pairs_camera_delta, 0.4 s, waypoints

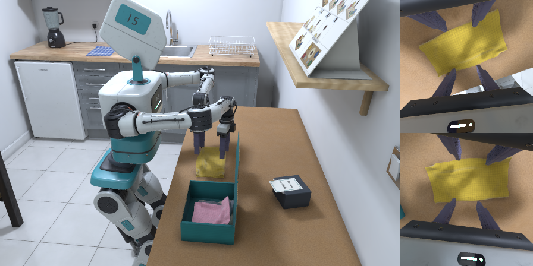R 117 94 1553, -1 89 46, 34 -43 84, 64. L -2 74 1591, -1 88 47, -34 44 -83, 64. Base. Camera 1673, 0 -88 -47

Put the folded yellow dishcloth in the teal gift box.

R: position x=+2 y=+3 z=+18 rotation rx=+0.1 ry=-12.1 rz=-6.6 | L: position x=+9 y=+17 z=-10 rotation rx=-0.1 ry=-12.2 rz=-6.6
